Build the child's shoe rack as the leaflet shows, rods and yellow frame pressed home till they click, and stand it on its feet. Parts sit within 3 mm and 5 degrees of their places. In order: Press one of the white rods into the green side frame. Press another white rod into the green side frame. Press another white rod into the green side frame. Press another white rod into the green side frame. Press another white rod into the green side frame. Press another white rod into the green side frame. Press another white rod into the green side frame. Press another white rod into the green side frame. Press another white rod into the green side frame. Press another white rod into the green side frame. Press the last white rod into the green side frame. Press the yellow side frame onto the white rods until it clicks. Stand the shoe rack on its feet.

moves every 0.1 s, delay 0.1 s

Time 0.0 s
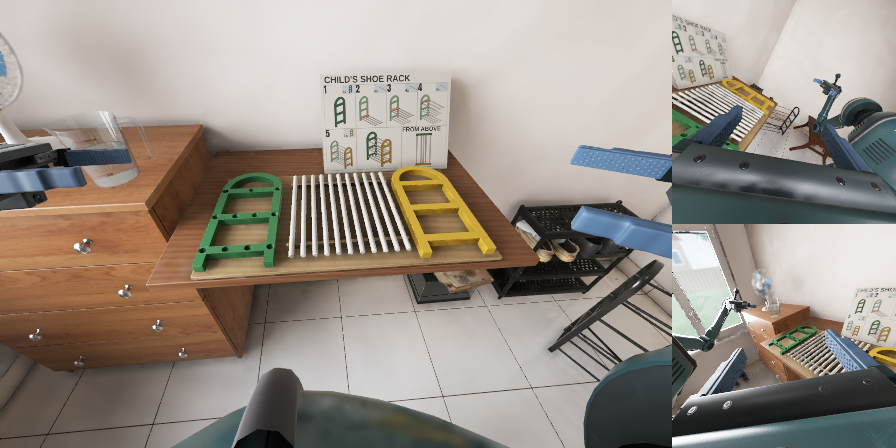C542 R556538306415507552552496585110e594606257 L426544327597507524525471407110e386587256

hold
R500498500 L500498500
R500492500e500492500 L500492500e500492500
R500484500e499484499 L500484500e500483500
R500477500e501477500 L500477500e500477500
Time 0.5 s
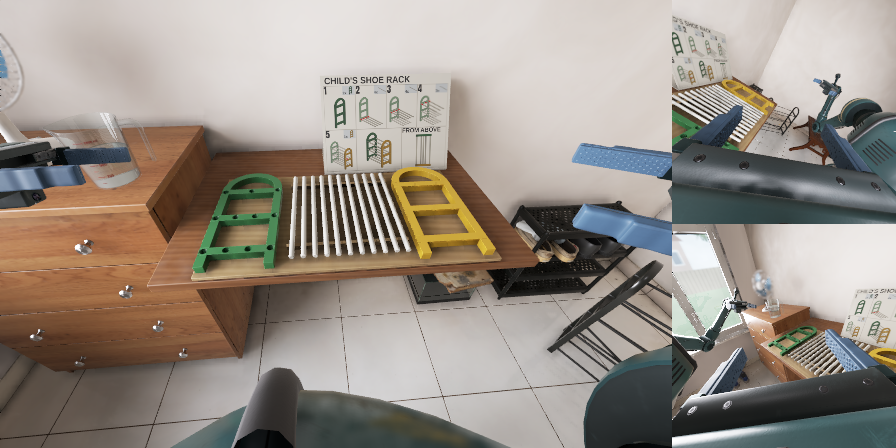C542 R556537306415507552552495585110e595607258 L426544327597507524525471407110e386587256

R500473500e505474503 L500473500e499475502
R500475500e503476502 L500475500e499477501
R500478500e500478501 L500478500e500478500
R500479500e499479500 L500479500e500479500
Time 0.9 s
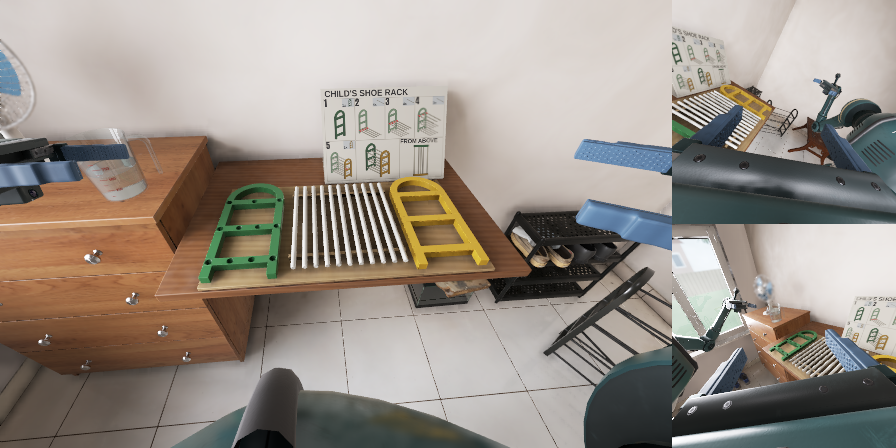C542 R556536306415507552552496585110e596606258 L426542327597507524525471407110e385587256

R500479500e500479500 L500479500e500479500
R500479500e500479500 L500479500e500479500
R500480500e499480499 L500480500e500479500
R500484500e495483497 L500484500e501481498
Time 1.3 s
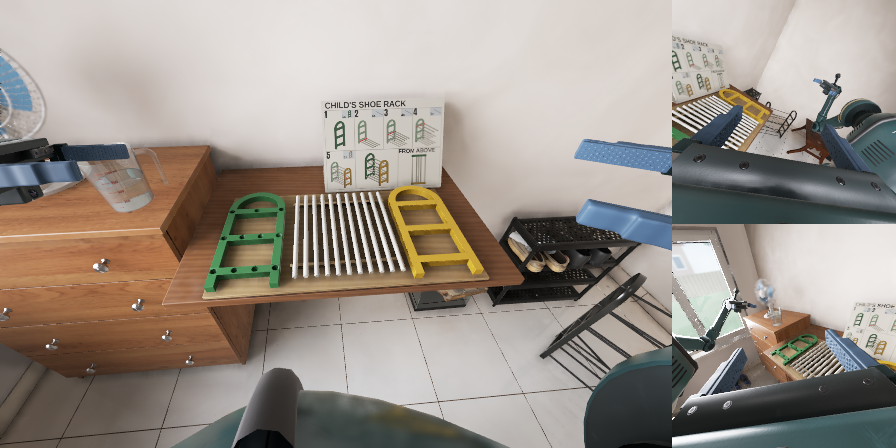C542 R556536306415507552552496585110e596605258 L426542327597507524525471407110e385586256

R500491500e494489496 L500491500e501488497
hold
hold
hold
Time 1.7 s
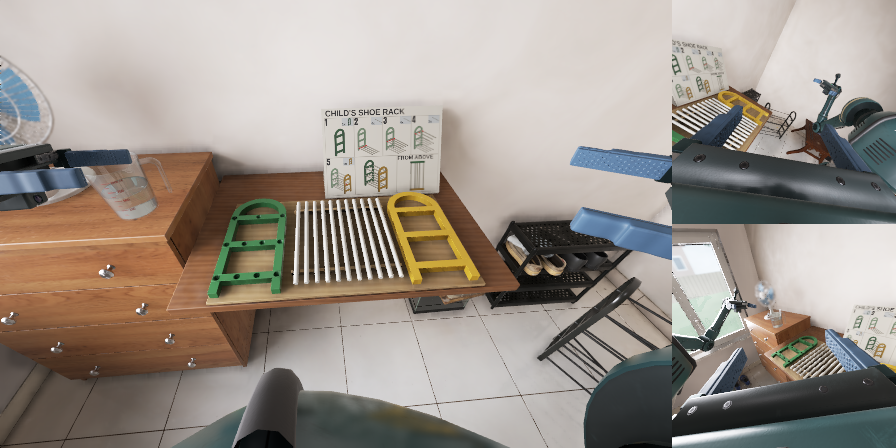C542 R556538306415507552552496585110e594606257 L426544327597507524525471407110e386587255

hold
hold
B504501502
B514503508
B529506516
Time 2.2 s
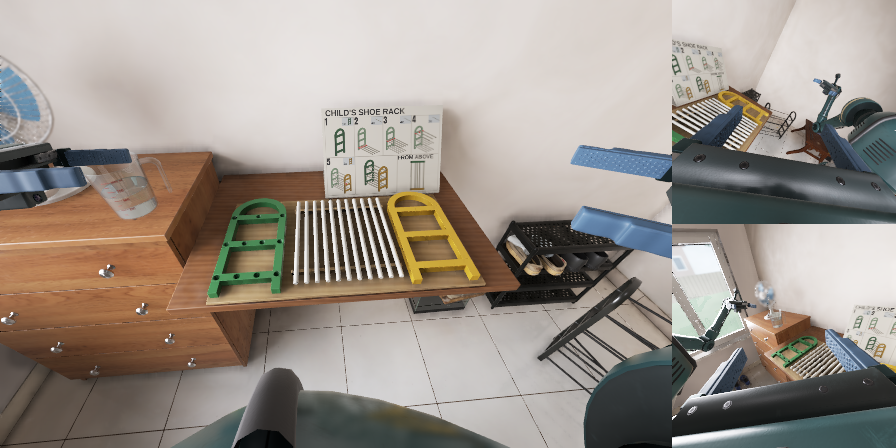C542 R556538306415507552552495585110e594606258 L426544327597507524525471407110e385587256

B542510523
B552513529
B558514532
B560515534
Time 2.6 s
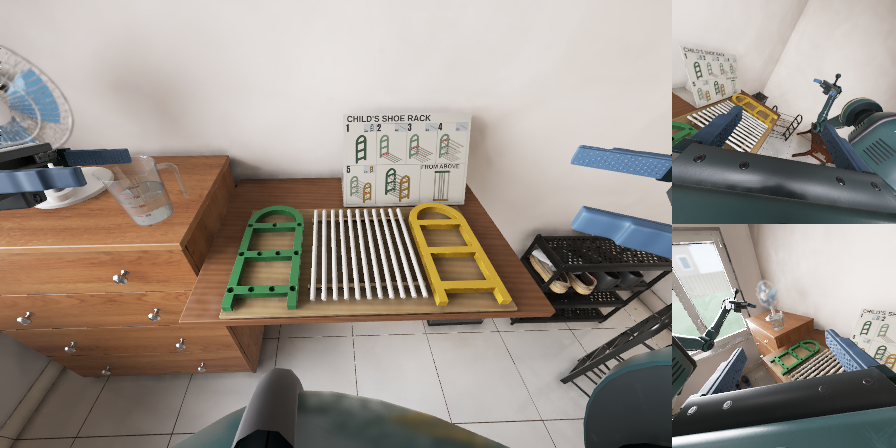C542 R556538306415507552552496585110e594606257 L426544327597507524525471407110e385587255

B559514533
B553513529
B544511524
B532508519
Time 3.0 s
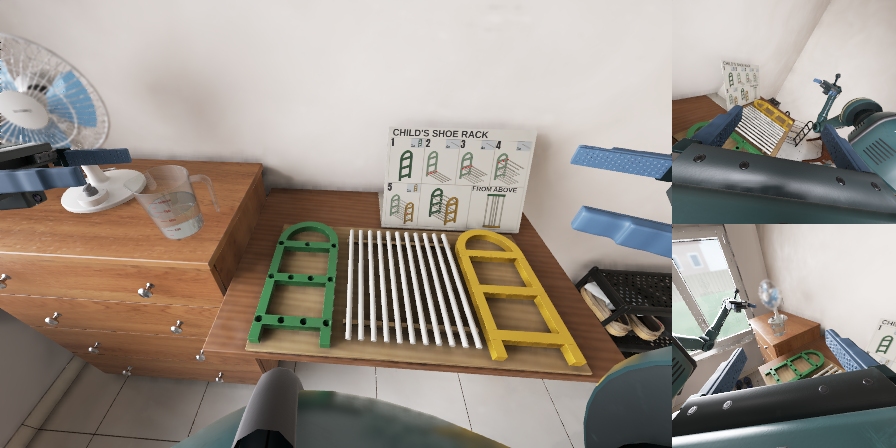C542 R556538306415507552552496585110e595606257 L426544327597507524525471408110e386586255

B518504511
hold
hold
hold
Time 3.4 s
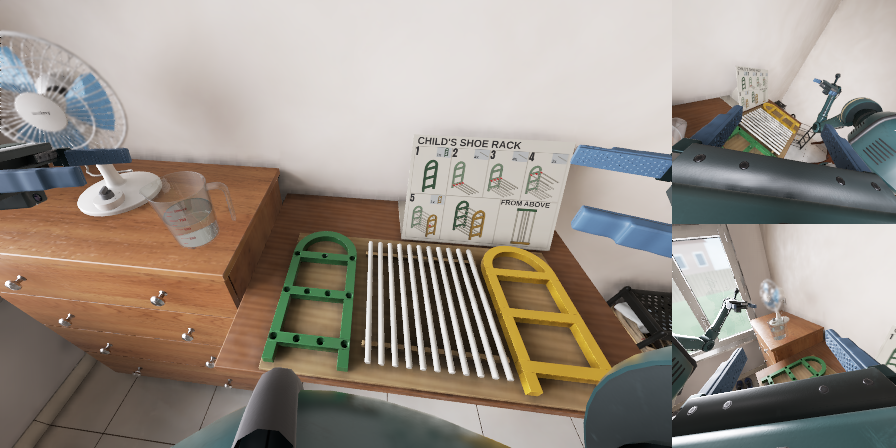C542 R556538306415507552552496585110e595606257 L426544327597506524525471407110e386586255

hold
hold
hold
hold
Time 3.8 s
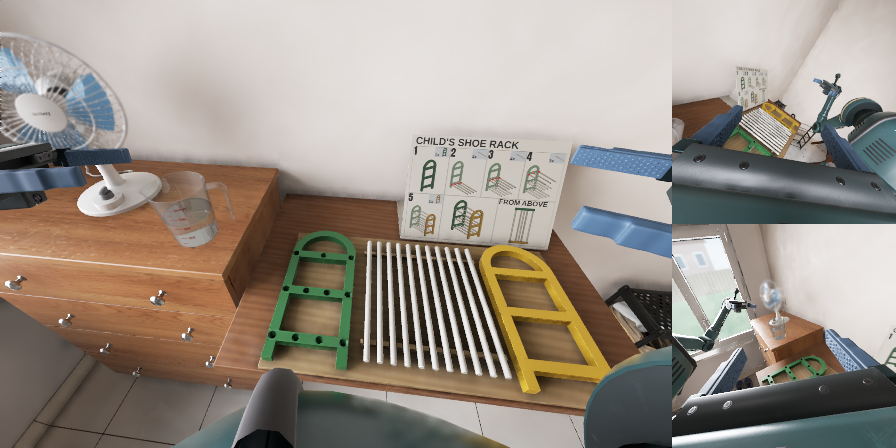C542 R556538306415507552552495585110e594606257 L426544327597507524525471407110e386587256

R495508506502497496460
R490516512504494491460
R487521514507491486460
R487523514509489482460
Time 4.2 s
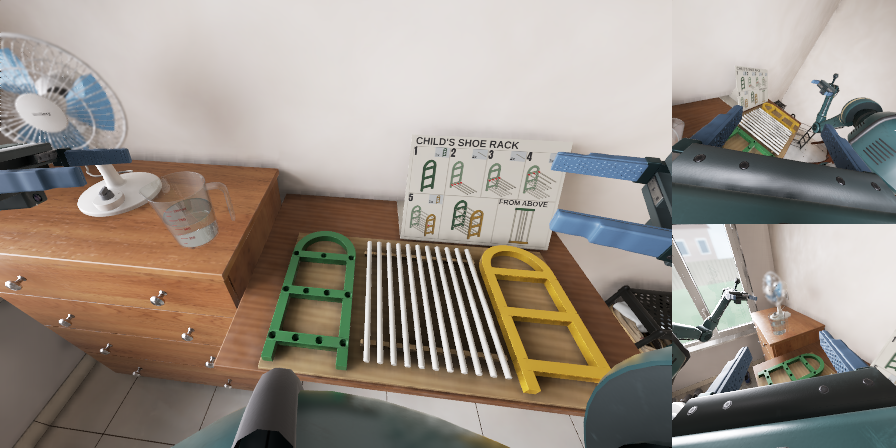C542 R553542309413512548546488588091e594606258 L426544327597507524525471407110e386586256

R487525515509488479460
R486526517509487479460
R485528518510487479460
R485530520510488480460
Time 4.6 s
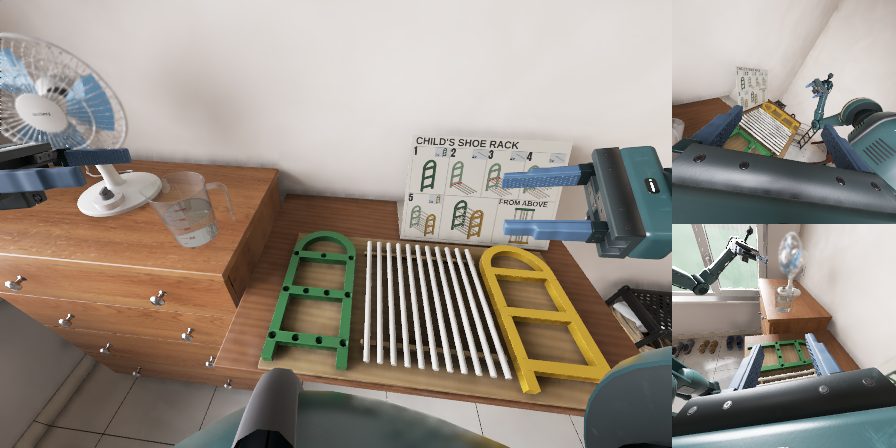C542 R546555317412535533519462591050e598602264 L426544327597507524525471407110e386586256

R484533522510488479467
R483535524509487479500
R482536525509487479500
R482538526510488480500e501490520
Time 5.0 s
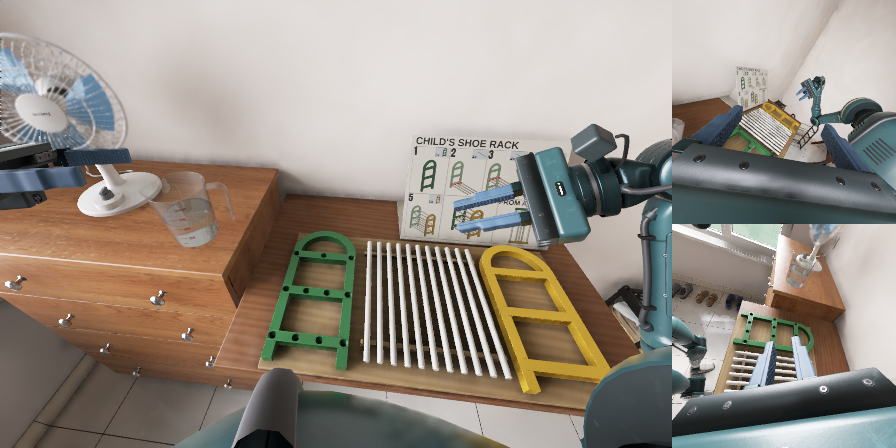C542 R540567325420554524492450586019e601598269 L426544327597507524525471407110e386586256

R482539528510488480500e497492521
R482540529510488480500e494492523
R482541529510488479500e491492524
R482541528510488480500e488495523
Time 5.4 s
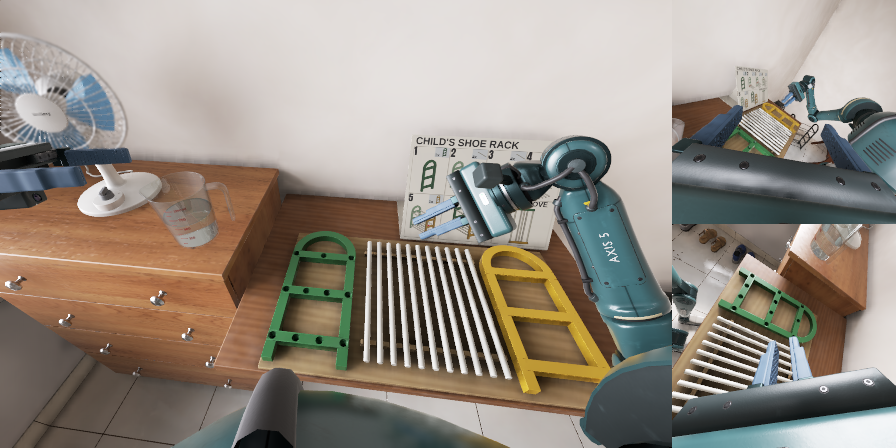C542 R533584337435573520461445574017e600594278 L426544327597507524525471407110e386586256

R483539527510487480500e485496523
R484539527510487480500e483497523
R485538526510488480500e482497521
R486537524510488480500e481498519
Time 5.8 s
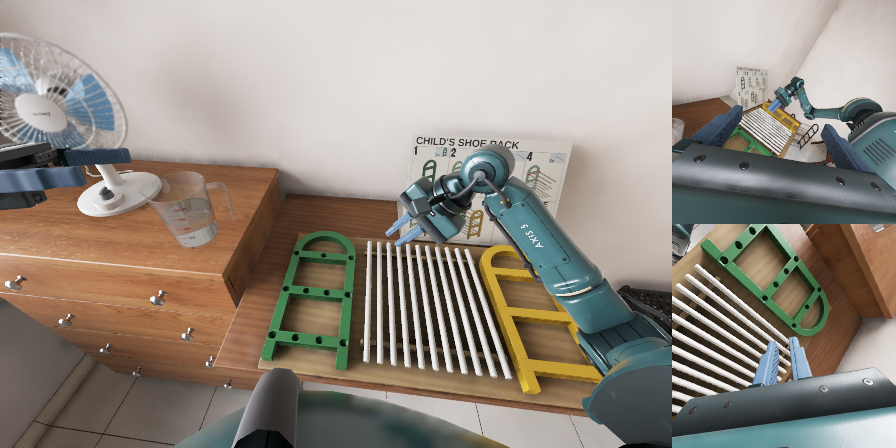C542 R526601348455587520433452556017e595592288 L426544327597507524525471407110e386586256

R488534522510488480500e481498517
R489532520510487480500e481498515
R491530518510487479500
R493529516510488479500
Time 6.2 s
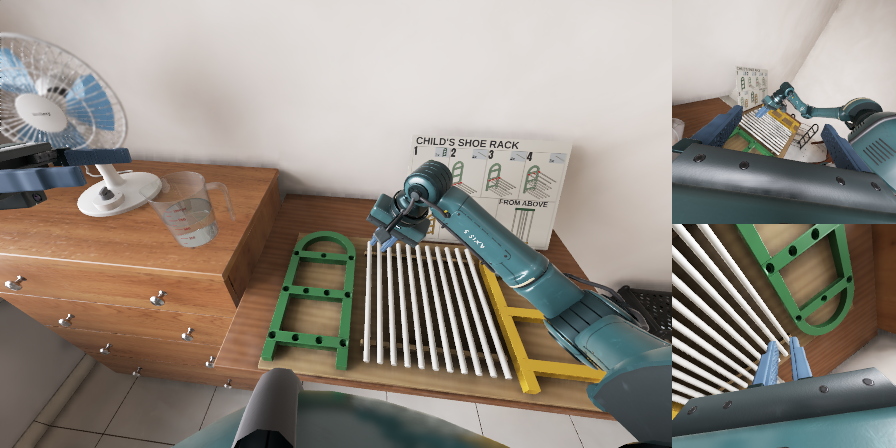C542 R521616357478594527412469536017e587591295 L426544327597507524525471407110e386587256

R495527513510488480500
R496525511510488481500
R497524509508490484500
R499523506505492488500
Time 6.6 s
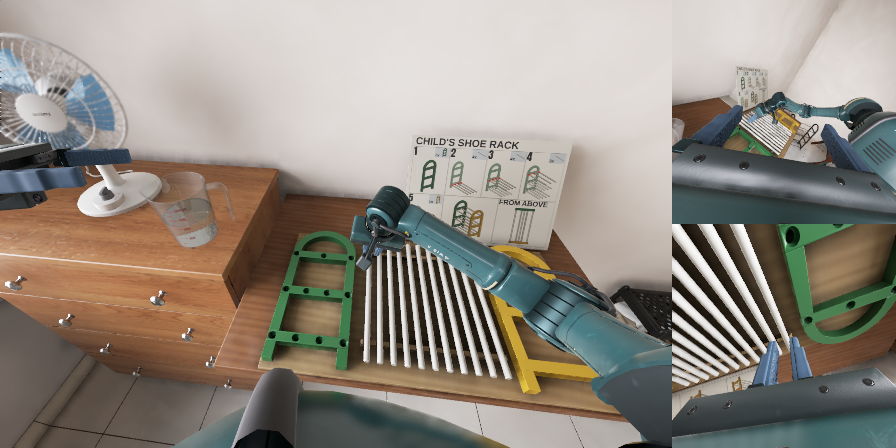C542 R519628363500592539402493516017e581590299 L426544327597507524525471407110e386587256

R500514503503496494500
R500504501
hold
hold
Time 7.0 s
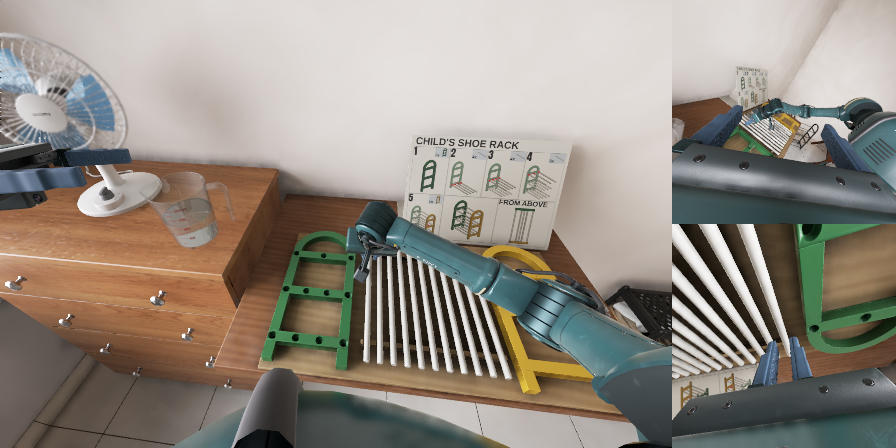C542 R519633364505590542401500511017e579591300 L426544327597507524525471407110e386587256

hold
R500510493
R500518488500499500500e507502495
R500521490e506501496
R500517497
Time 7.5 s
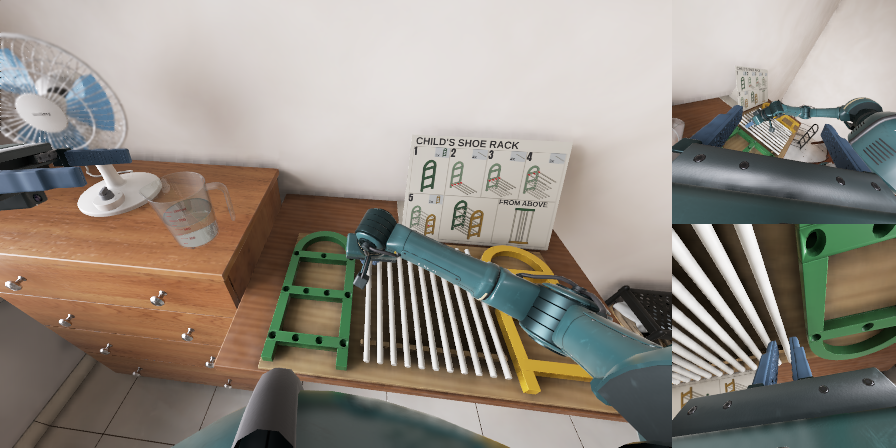C542 R519637361505591542401500511017e580591299 L426544327597507524525471407110e386587256

R500513499
R500508500
hold
hold
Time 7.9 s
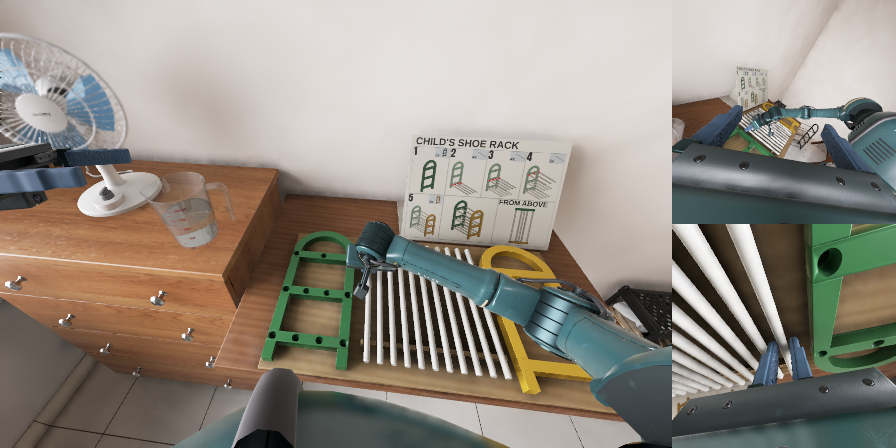C542 R519642361504591542401500510017e580592298 L426544327597507524525471407110e386587256

hold
R499500500500500500483
hold
R500500500
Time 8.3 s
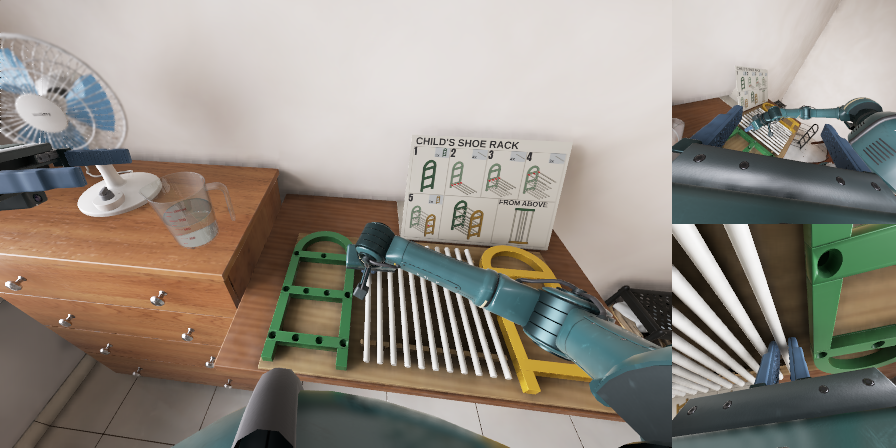C542 R519642361504591542401500510012e580592298 L426544327597507524525471407110e386587256

hold
hold
hold
R500491500
R500482500499501501500
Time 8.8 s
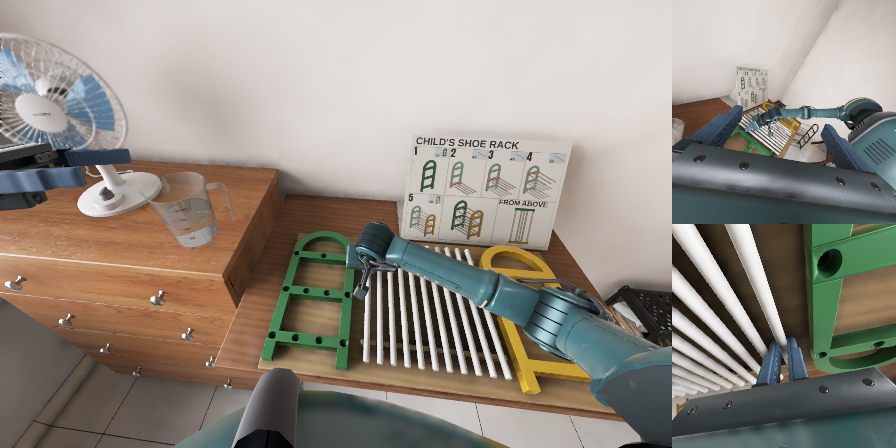C542 R519642360504591542401500510011e580592298 L426544327597507524525471407110e386587256

R498478499497503503500
R497478496494506507500
R495478492491510511500
R492478489488513514500
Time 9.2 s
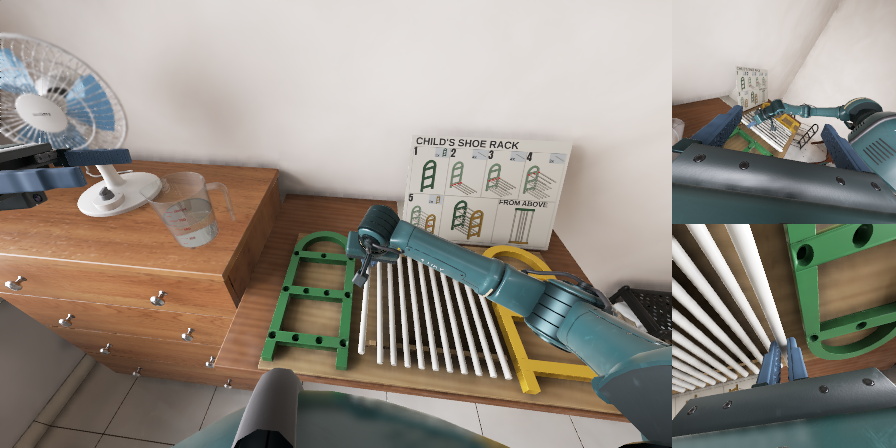C542 R518633359500593537402494517011e581590299 L426544327597507524525471407110e386587256

R489478486486514516500
R486477483486515517500e495505498
R483478480486515516500e493508496
R480479477486514516500
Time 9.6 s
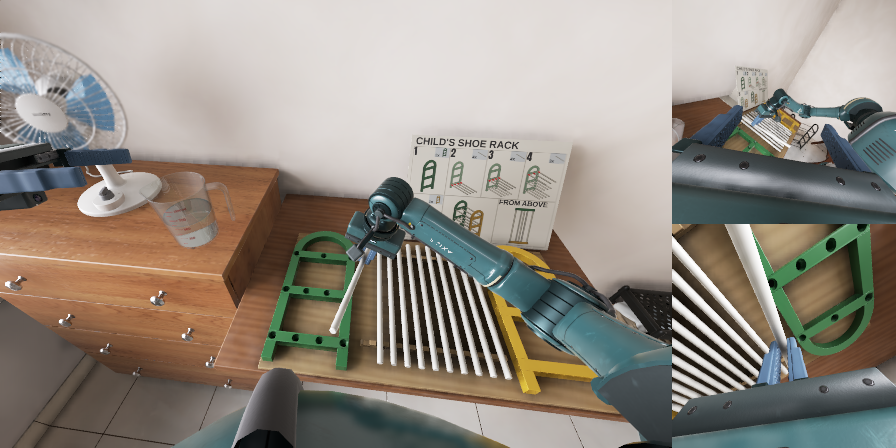C542 R513623353484597520411477540011e580590299 L426544327597507524525471407110e386587256

R478479475487514516500
R476480473487514516500
R473481471486514516500
R471483470486514516500e487517488
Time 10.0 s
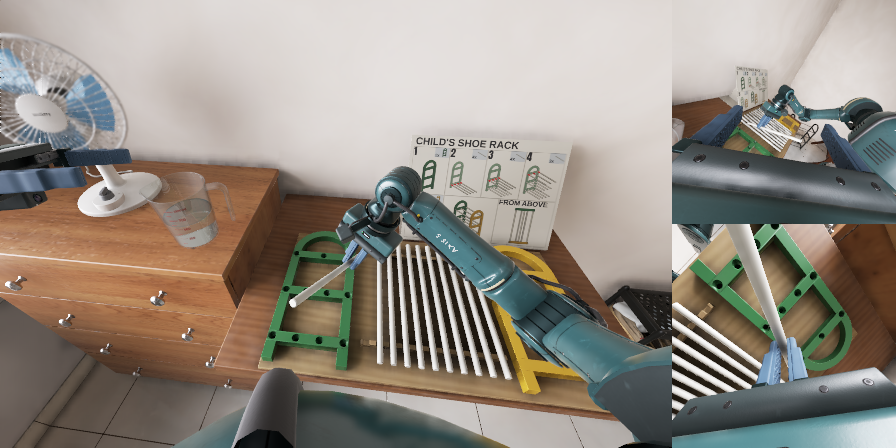C542 R503615342464593506428468562011e577594297 L426544327597507524525471407110e386587256

R470485470487515515500e485519485
R469487471487515516500e485519483
R468489472486514516500e485519480
R468491473486514516500e484520477
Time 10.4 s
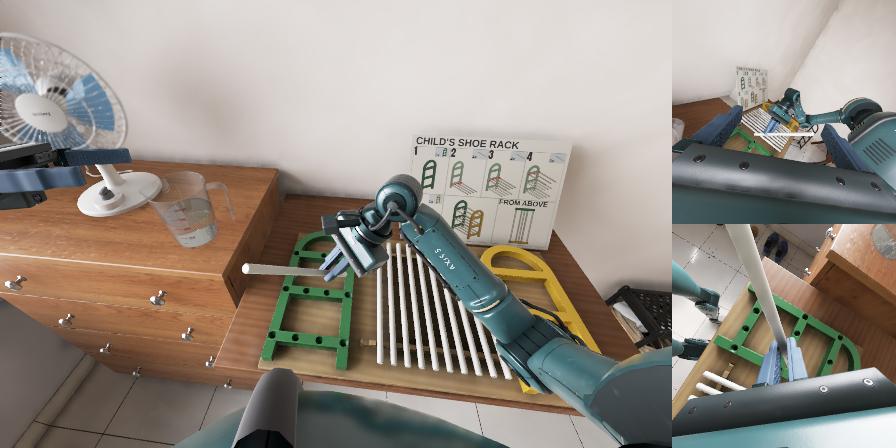C542 R491608330444583498452469582011e571601291 L426544327597507524525471407110e386586256

R469493476487515516500e484520473
R469496478487515516500e484520470
R471498482487514516500e484518468
R472500485486514516500e484517465
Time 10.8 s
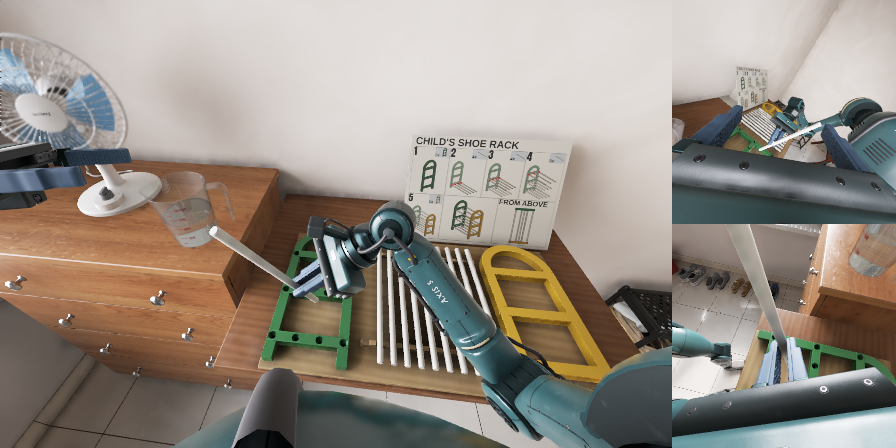C542 R477605320425567497477478595011e565610280 L426544327597507524525471407110e386586256

R473503489487515516500e484515463
R475505492488514515500e484513463
R477507495490511512500
R480508498492508509500
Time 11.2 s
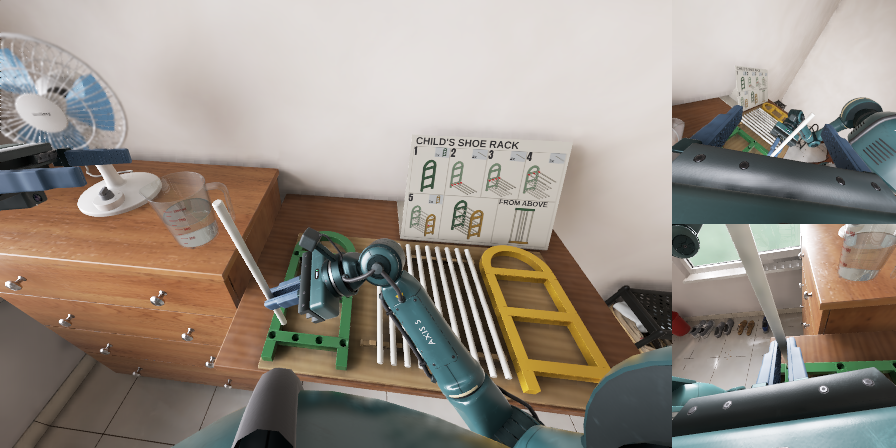C542 R466606315412548503500494600011e557616265 L426544327597507524525471407110e386587256

R488506499496505505500
hold
hold
R500500500
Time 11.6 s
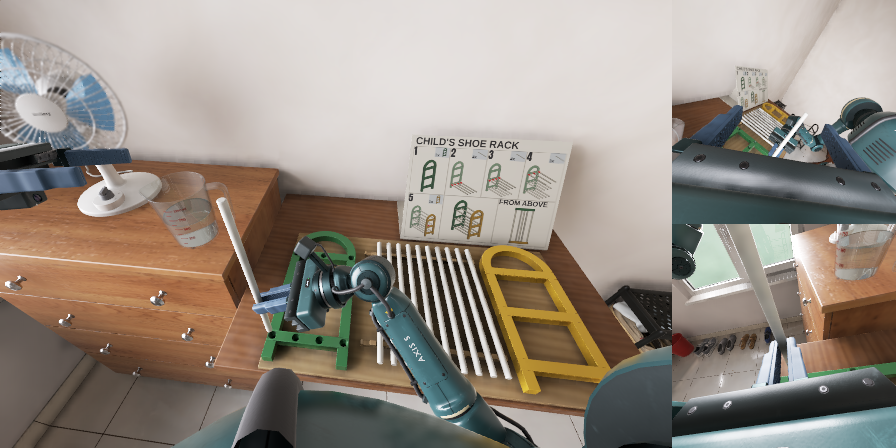C542 R462608315410542506506500600011e554618259 L426544327597507524525471407110e386586256

R500502500
R500511501
R501520502
R501521501
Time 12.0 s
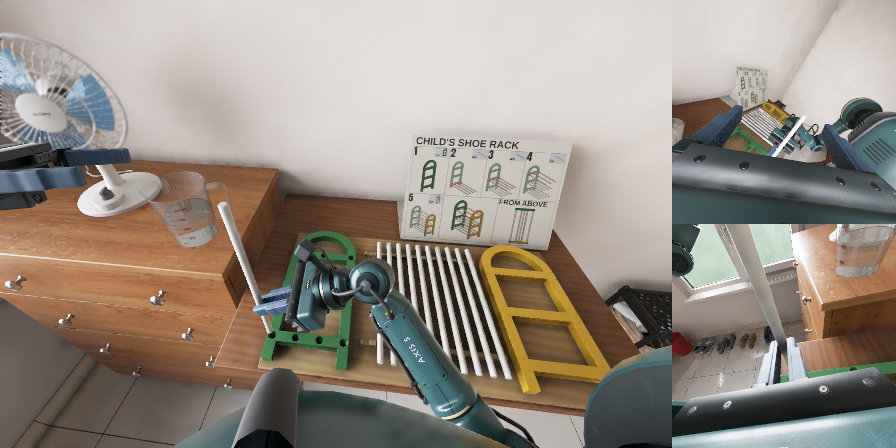C542 R462611315410542506506500600011e554618259 L426544327597507524525471407110e386586256

R501516500
R500513500
R500513500e499501495
R500513500e498501495
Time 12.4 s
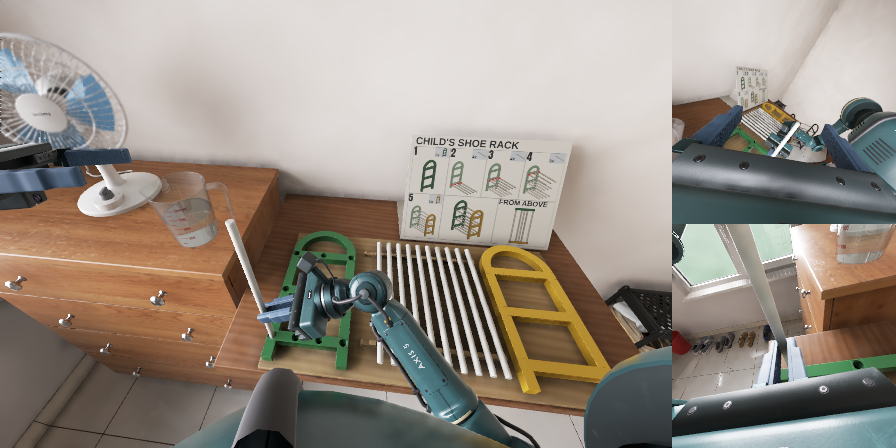C542 R462618316410542506506499600011e556618257 L426544327597507524525471407110e386586256

R500513500499500499500
R501518500499500497500
R501521500
R500522500
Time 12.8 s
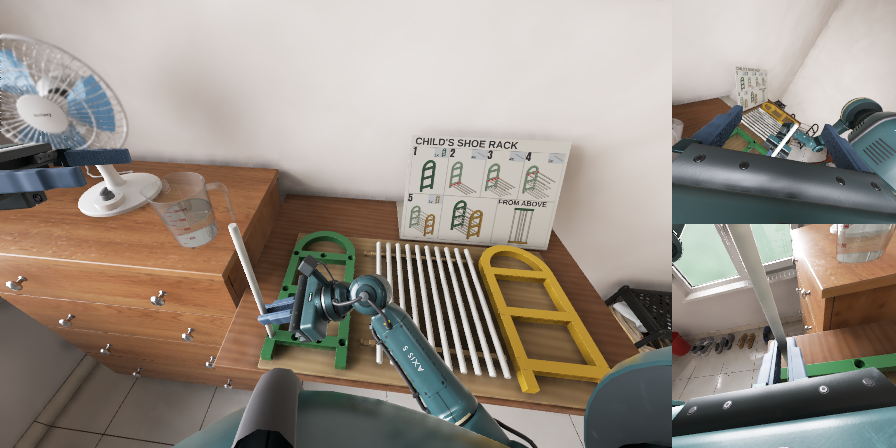C542 R462619316409541506506499600011e555618256 L426544327597507524525472407110e385587256

R500520500
R500515500
R499508500498500496500
R499501500499500497500
